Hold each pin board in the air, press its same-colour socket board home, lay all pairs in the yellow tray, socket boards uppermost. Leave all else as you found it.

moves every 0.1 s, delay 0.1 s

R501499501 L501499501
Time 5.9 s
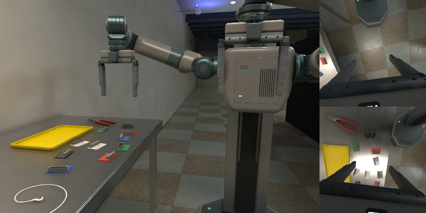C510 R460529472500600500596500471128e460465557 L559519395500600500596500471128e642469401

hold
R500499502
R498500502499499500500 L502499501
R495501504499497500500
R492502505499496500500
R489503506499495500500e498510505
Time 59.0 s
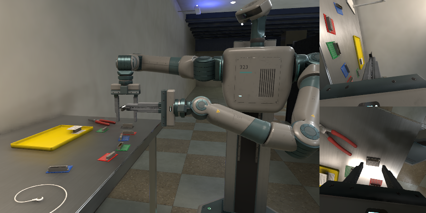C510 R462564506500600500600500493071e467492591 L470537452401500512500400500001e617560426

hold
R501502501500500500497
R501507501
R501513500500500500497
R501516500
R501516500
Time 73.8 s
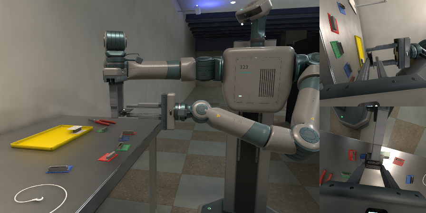C510 R462546453500600500489500401059e450504534 L471540452401500512500400500022e618563428

hold
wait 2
L501497501
L501495501
hold
hold
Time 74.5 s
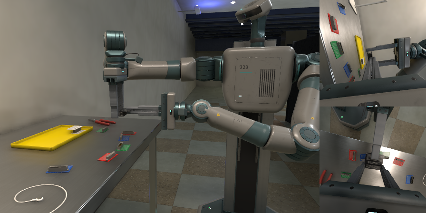C510 R462546453500600500489500401059e450504533 L471540452401500512500400500000e618562427

L502496501
R501500500
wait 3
L502499501
R501501501500500501510 L502501501
R501501501500500501509
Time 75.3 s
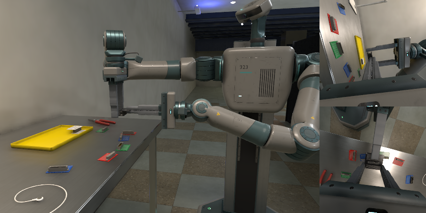C510 R462545453501600500489500401059e450504533 L471540452401501512499400500000e618562427

hold
hold
R502498500
R507496500
R512494499
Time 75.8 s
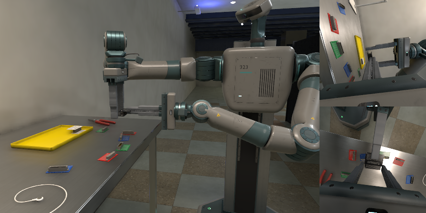C510 R462546453500600500489500401068e450504533 L471540452401500512500400500000e618562427

R516493499 L501499501
R517493499
R512495500
R506497500500501500482
hold
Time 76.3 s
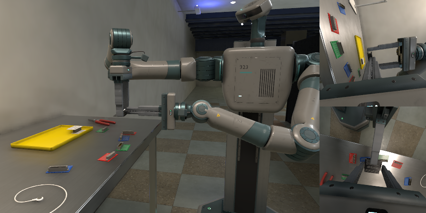C510 R467544453500600500489500401068e450504531 L471540452401500512500400500000e618563428

hold
hold
L501499501499500500519
hold
hold
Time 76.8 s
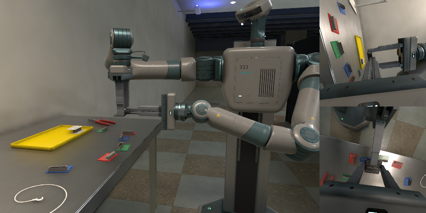C510 R467544453500600500488500401059e450504531 L471540452401500512500400500002e618562427

R502498501
R501498501
R496498501 L502498501
R489499502500499500500
R479500504500493500500
R471501505500486501500
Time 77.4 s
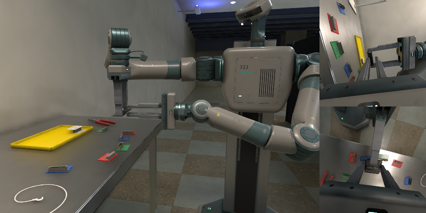C510 R465544453500600500489500401059e450504531 L471540452401500512500400500019e618562427

R466503507500472501500
R465505507500460501500
R466507508500450500500
R466508508499447500500
R467508508499445501500
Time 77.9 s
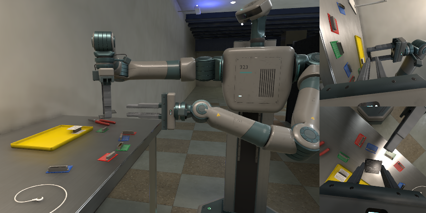C510 R450546456500600500540500408059e450504536 L471540452401500512500400500019e618562427

R468508507499445501500
R468507507500444501500
R468507507500444501500
R468508508500444501500
R468508508499444501500e500499503
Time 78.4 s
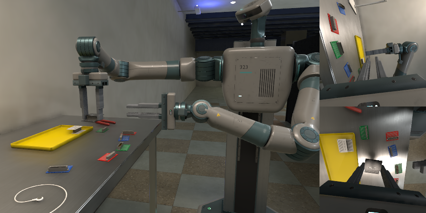C510 R435550458501600500595499469059e450505539 L471540452401500512500400500019e618562427

R468508508499444501500e499498501
R468507508499445501500
R468507508500445501500
R468507507500444501500
R468508507500444501500
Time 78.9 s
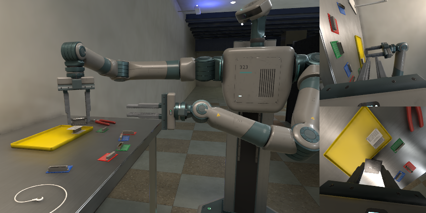C510 R420555462501600500587499550059e450504540 L471540452401500512500400500019e618562427

R468509507499444500500
R471510508499450501500
R477513507499459501500
R485514505500472501500
R493512502500485501500
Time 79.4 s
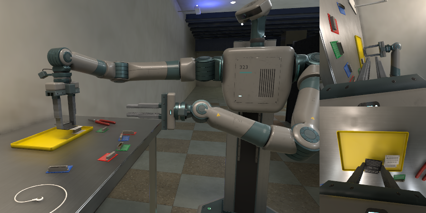C510 R407560465501600500530500596059e450506537 L471540452401500512500400501019e618562427

R498508501
R501504501
hold
hold
hold
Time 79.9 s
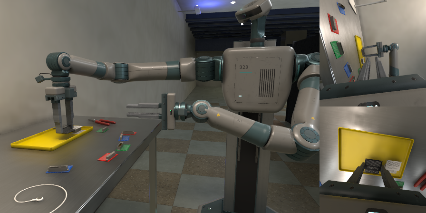C510 R406563465501600500521500598059e450507537 L471540452401500512500400500019e618562427

R501503501
R501508501500499500500
R501513501
R501514501
R501511501
R502507501
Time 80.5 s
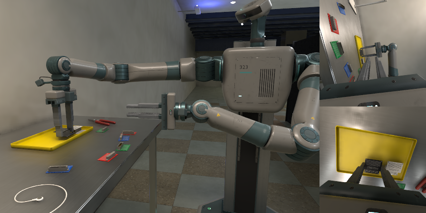C510 R406567465501600500520500598059e450507537 L471540452401500512500400500019e618562427

R502502500
R502500500500500500510
R501499500500500500508
hold
hold
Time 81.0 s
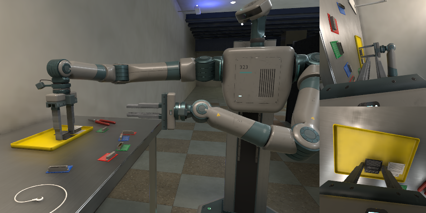C510 R406570465501600500520500598067e450508537 L471540452401500512500400500019e618562427

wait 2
R501493501 L501496501
R502487501 L501493501
R503478499 L501490501
R507472496 L501490501
R517472487500501500500e499494489 L501492501
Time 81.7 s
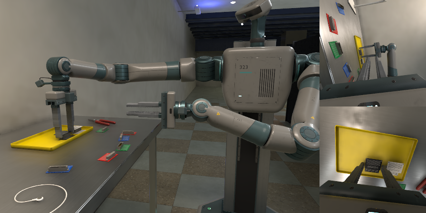C510 R406566465501600500520500598067e450507537 L471539452401500512500400500019e618562427

R529478477e500496486 L501496500501500500500
R541487466500502500500e500500480
R550494458500502500500e500503473 L501499500
R555498453500503500500
R557499452500503500500
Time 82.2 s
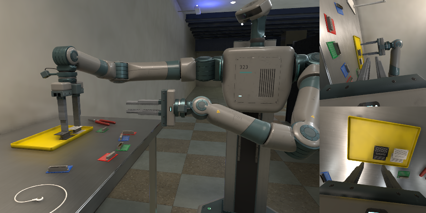C510 R419558454501600500522500597067e450506531 L470537452401500512500400500019e617561426

R557500453500503500500
R557500453500502500500
R557500453500502500500
R557500453500502500500
R554501455500503500500e511505454
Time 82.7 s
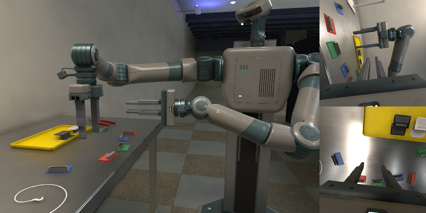C510 R443559433500600500526500596067e452509515 L470537452401500512500400500019e617561427

R549502460
R537506470
R524509481
R512510491
R505508497
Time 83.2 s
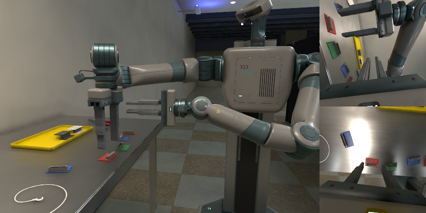C510 R462561416500600501529499596067e456511499 L470537452401500512500400500019e617561427

R503504500499501500500
hold
hold
R501499500500500500500
hold
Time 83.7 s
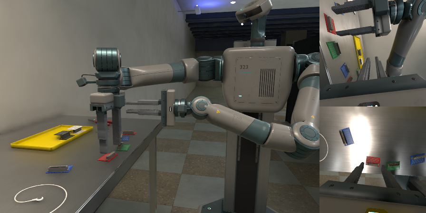C510 R463564415500600500530500595067e456513499 L470537452401500512500400500019e617561427

hold
R501501501500500500493
R501504501500499500487
R501509501
R500512501
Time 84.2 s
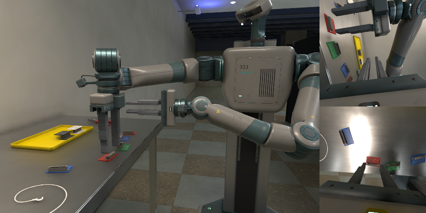C510 R463565415500600500529500596054e456513499 L470537452401500512500400500019e617561427

R500511501
R501508500
hold
hold
R501499501
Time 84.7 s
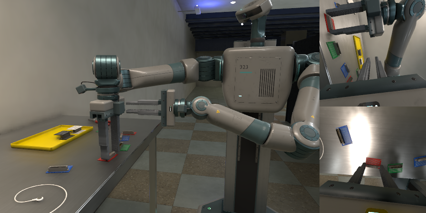C510 R463569415500600500529500596054e456515499 L470537452401500512500400500019e617561427

R501499501500500500480
hold
hold
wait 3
R501493501
R501487501500501500500
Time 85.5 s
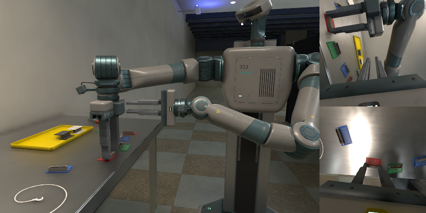C510 R463569415500600500529500596043e456515499 L470537452401500512500400500019e617561427

R499479503500507500500
R496474506500516500500
R492474511500531500500
R488477514500543500500
R485481518501552500500e496493512
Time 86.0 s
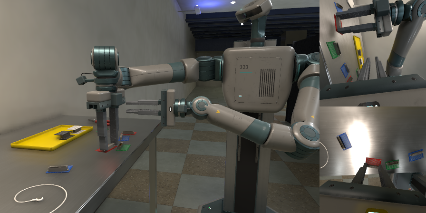C510 R461561417500600500545500589043e456512500 L470537452401500512500400500019e617561427

R484482518500556500500e495491514
R483483519501558501500
R483483519501559501500 L502499501
R483483519501559500500
R483483519500559500500
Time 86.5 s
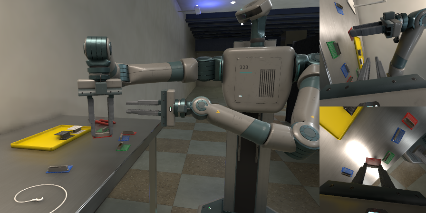C510 R454554424500600500596500526043e454509506 L470537452401500512500400500019e617561427

R484484520500559500500
R485483521500559501500
R491482525500559501500e495486521
R498480529500559500500e495484526
R508477536500559500500
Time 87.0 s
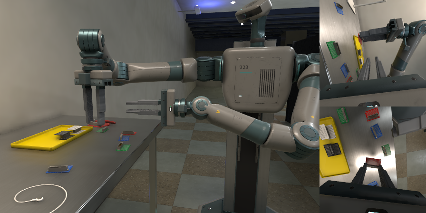C510 R446547433500600500581500441043e452506514 L470537452401500512500400500019e617561427

R516476542500558499500
R522477542501554500500
R526479538501549499500
R531484527501536499500
R535489515500523499500
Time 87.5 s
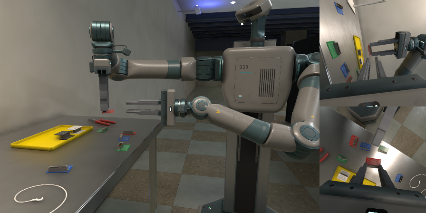C510 R452538450499600500509500400043e450502528 L470537453401500512500400500019e617561427

R535494506
R532497500500504500500
R525498498
R516499499
R509499500
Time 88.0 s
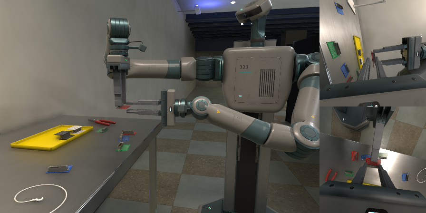C510 R466535453499600500488500401043e450501529 L471537452401500512500400500019e617561427

R504499501500500499500 L501499501500500500481
hold
hold
hold
hold
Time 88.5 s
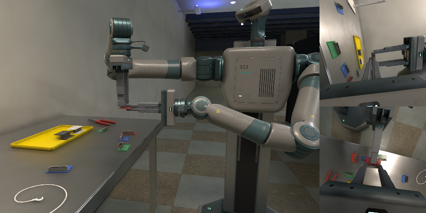C510 R467535453500600500488500401043e450501528 L470537452401500512500400499001e617560427

hold
R501499501500500500515
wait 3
R499498501
R494498501
R485498504
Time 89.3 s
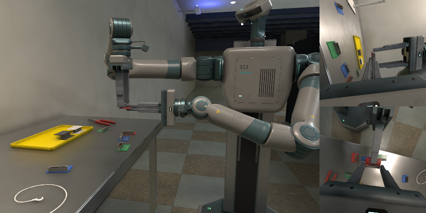C510 R467536453500600500488500401058e450502529 L470537452401500512500400500001e617561427

R474498507500498500500
R468502516500491501500 L501499501495500501500
R468508528500480501500 L501498501487500502500
R474515541500468501500 L501498501474500503500
R482521551500458500500 L502498501458500505500
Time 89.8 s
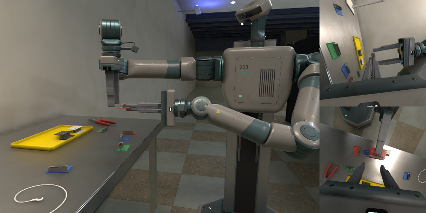C510 R456537457500600500498500400058e450502535 L470537452401500512501400505001e617560426

R493524552500451500504 L502498501445500507500
R506526546500447500500 L502499501437500508500
R519527535500446500504 L502499500433500508500e498468482
R529528525500446500500 L501499500432500508500
R533527519500447500505e505498522 L501499500432500508500
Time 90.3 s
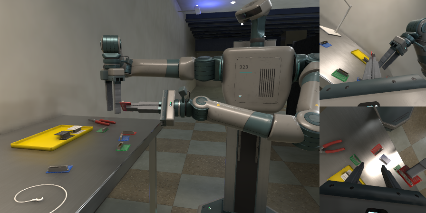C510 R454548477500600500565500424066e454499560 L470537453401500512509435575001e618549418

R534527516500451499500e505500517 L501499501433500508500
R528525513500460499500e504501513 L501499501433500508500
R521523510500472499500 L501498501433500508500
R513518506500483500500 L501498501432500507500
R506513503 L502499501432500507500
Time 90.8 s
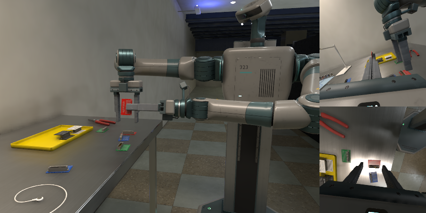C510 R466560484500600500598500481071e456498568 L470537452401499512511532594001e616533412

R503507501 L502499501433500507500
L501499500436500507500
L501498501445500506500e486456504
R501499501 L501498501458500505500
L502499501473500503500
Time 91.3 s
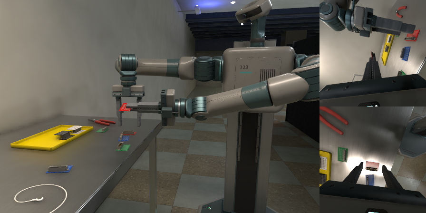C510 R468564485500600500599500488071e456499568 L470537452401500512503597524001e611510410

hold
hold
hold
L501499500500500500500
hold
hold
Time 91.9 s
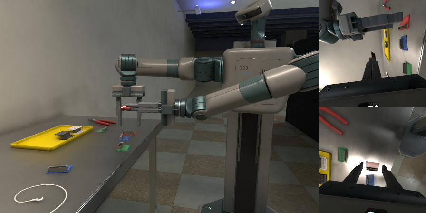C510 R468564485500600500599500488071e456499569 L470537452401500512500600500001e609505411

R501503500500500500497
R501507500500499500496
R501513500
R501516501
R501516501
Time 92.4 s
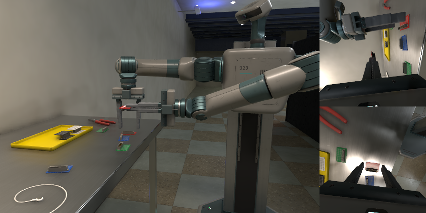C510 R468567485500600500599500489067e456499568 L470537452401500512500600500001e609505411

R501512501
R501508501
R501504500
R501502501
hold
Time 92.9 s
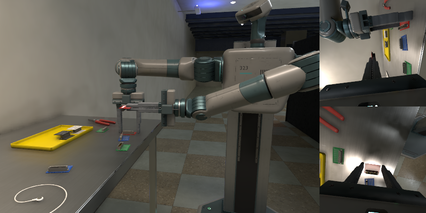C510 R468571485500600500599500489067e456499569 L471537452401500512500600500001e609505411

hold
R501502501500500500494
hold
hold
hold
R501502501500500500485
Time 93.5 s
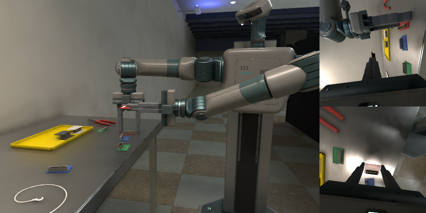C510 R468571485500600500599500489062e456499569 L471537452401500512500600500001e609505411

hold
R501502500
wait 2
R501497500
R501492500500499500500
R499483499500496500500
R495475498500490500500
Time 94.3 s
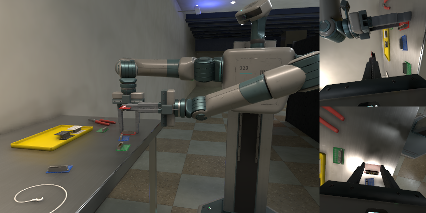C510 R468571485500600500599500489059e456499569 L470537452401500512500600500001e609505411

R488472495500477500500
R480473491500464500500
R474476488500453500500
R470478486500447500500
R470479483500445501500
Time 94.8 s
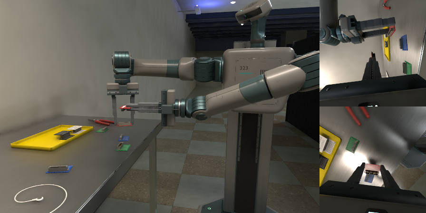C510 R461560482501600500596499527059e455499566 L470537452401500512500600500001e609505411

R473478478500444501500
R480477465499446501500e490505459
R488476454499449501500e489506447
R499478447500457501500e491505441 Le499502500
R509481450500465501500
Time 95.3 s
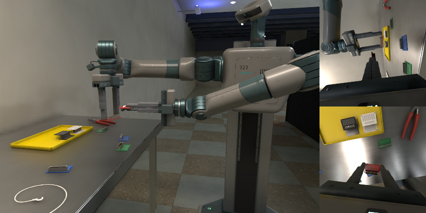C510 R450551469501600500545499589059e452501552 L470537452401500512500600500001e609504411

R520485463500476501500
R527490478499486501500
R528493490
R525496496
R518498498
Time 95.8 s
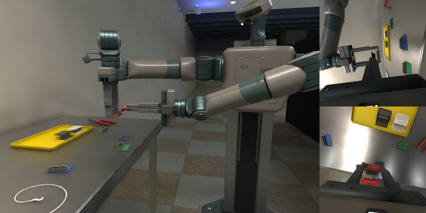C510 R457545454500600500512500599059e450503535 L470537452401500512500600500001e609504411

R511499499
hold
hold
hold
hold
hold
